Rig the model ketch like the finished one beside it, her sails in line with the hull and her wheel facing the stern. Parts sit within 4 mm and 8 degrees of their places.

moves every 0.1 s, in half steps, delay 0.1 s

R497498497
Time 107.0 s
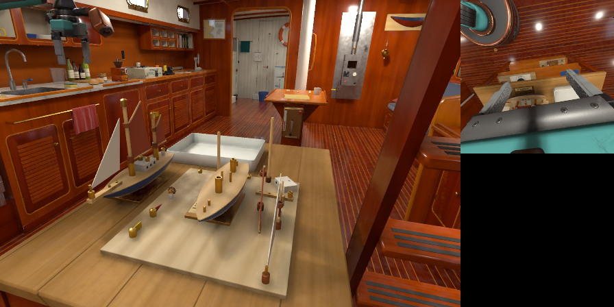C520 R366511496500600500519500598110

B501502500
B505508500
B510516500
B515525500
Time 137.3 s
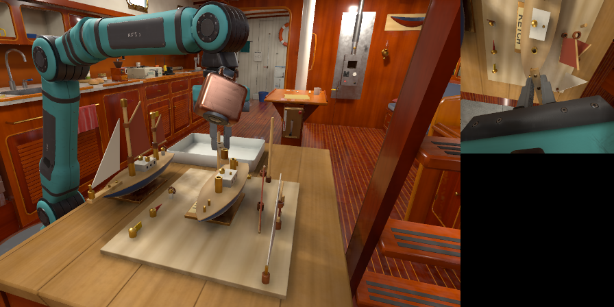C520 R494550388500600501599500512015

R473608470498546499500
R483602483500542500500
R491586492500536500500
R494564498500526500500
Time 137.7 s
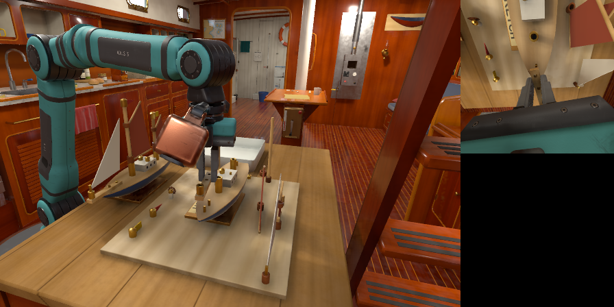C520 R489566381500600500599500486015

R497546500500518500500
R497526500
R499512502500506500500
hold
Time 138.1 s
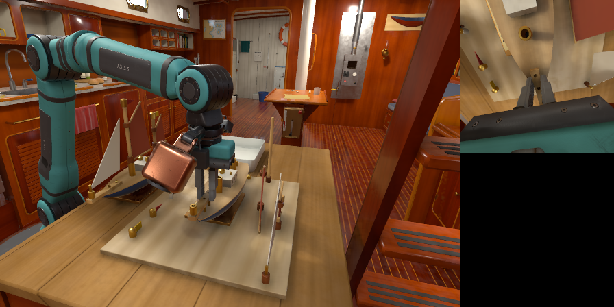C520 R488575381500600501597500474015

R497498503
hold
hold
hold
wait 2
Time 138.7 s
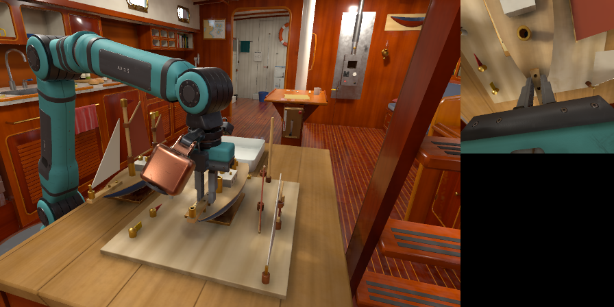C520 R488575381500600501596500473015

R500496503
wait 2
R499500504
R497504503
R497508503
R497510503
R499514502
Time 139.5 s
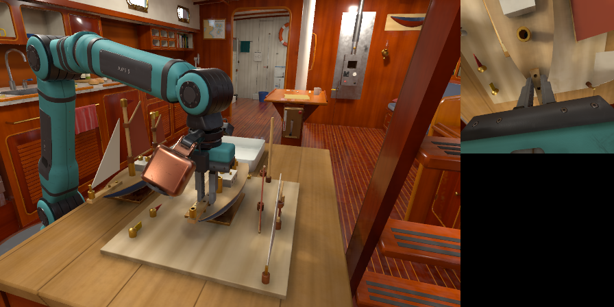C520 R488576381500600501596500473015

R499516502
R499516502
R499514502497502500500
hold
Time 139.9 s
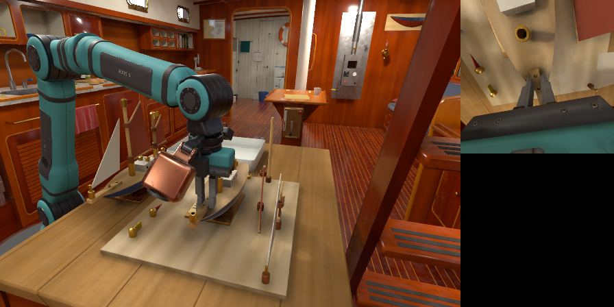C520 R488579381500600501596500473015

hold
R497498503500500500500
hold
R499498502
hold
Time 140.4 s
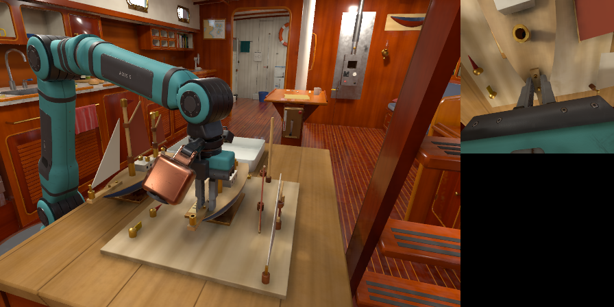C520 R488580381500600500596500472015

hold
hold
R499498502500500500515
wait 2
R497496503
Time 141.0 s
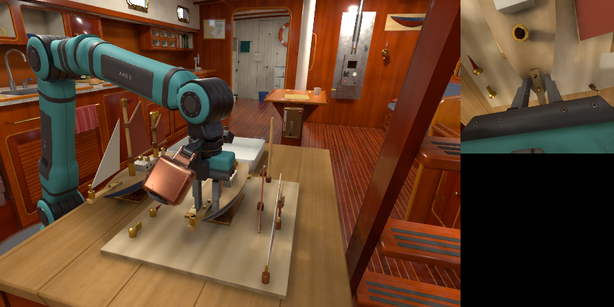C520 R488580381499600500596501472030

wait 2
R500476503
R499456504
R501428511498496499500
R505416525496494499497
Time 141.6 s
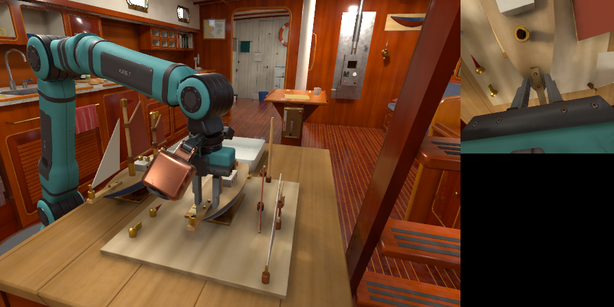C520 R488577381499600500596501472030

R514418555494488501500
R524432587492484501500
R532454615490480502500
R537470629490480502500
